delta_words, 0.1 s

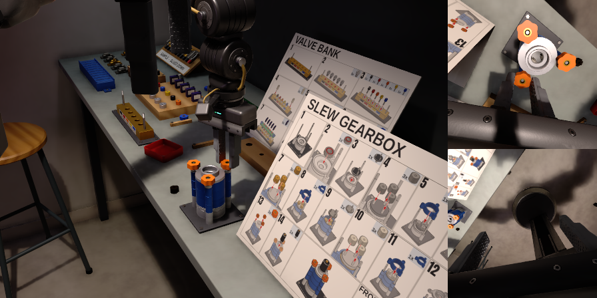R -56 123 424, 0 100 0, -16 0 -99, 110. L 0 447 829, 0 100 0, -75 0 66, 25. Camera 567, -1 46 89, 100 1 0

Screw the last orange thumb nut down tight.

R right 0 L left 1 cw 1 open 15
